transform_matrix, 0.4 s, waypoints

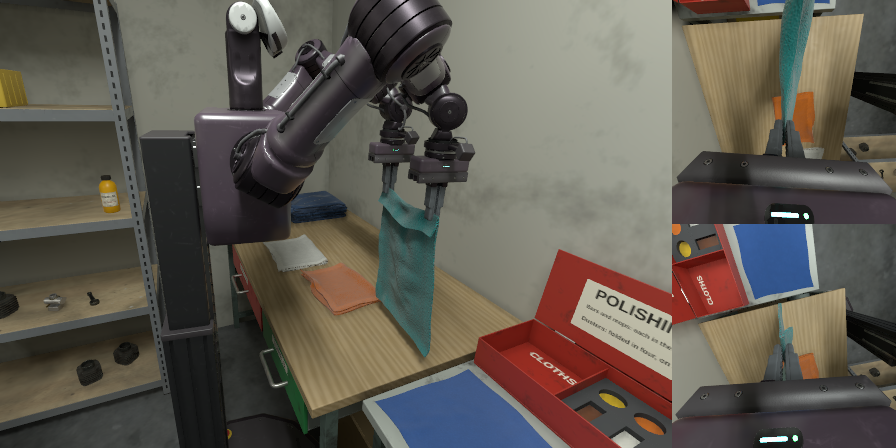R 415 -206 1213, -1 1 -100, -100 0 1, 4. L 417 17 1213, 0 0 -100, -100 0 0, 4. Base. Camera 9 -819 1441, 28 90 -34, 96 -29 3
right matrix: -0.001 -1.000 -0.008 0.415 -1.000 0.001 0.005 -0.206 -0.005 0.008 -1.000 1.213; gripper: 0.004
left matrix: -0.001 -1.000 -0.003 0.417 -1.000 0.001 0.005 0.017 -0.005 0.003 -1.000 1.213; gripper: 0.004
base: 0.000 0.000 0.000

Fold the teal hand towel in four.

right matrix: -0.008 -1.000 -0.009 0.408 -1.000 0.008 0.004 -0.207 -0.004 0.009 -1.000 1.213; gripper: 0.000
left matrix: -0.010 -1.000 -0.004 0.411 -1.000 0.010 -0.003 0.015 0.003 0.004 -1.000 1.214; gripper: 0.000
